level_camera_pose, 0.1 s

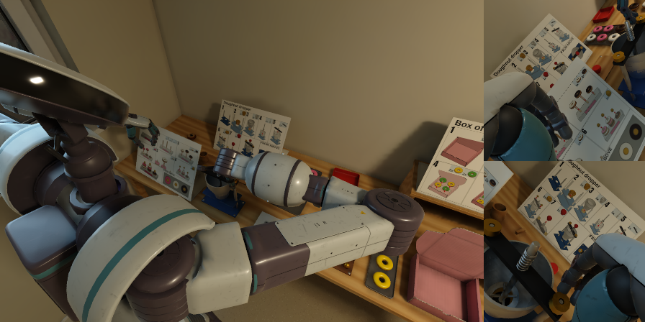R -62 752 648, 1 100 1, 19 -1 98, 36, tips 22 32 153, 31 91 156, 6 87 155. L -454 675 816, 0 100 0, -90 0 -44, 28, tips 21 -34 153, 30 -82 155, 5 -82 155. Base. Camera 1775, -3 70 71, 100 4 0
R485688412501600501519499598036t500500500i500500500m500500500 L386669454500600500410500456028t500500500i500500500m500500500 B500500500

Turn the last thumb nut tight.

R483688415500600500519500598031i499492499m500496499 L387669454500600500410499456028t500499500 B500499500
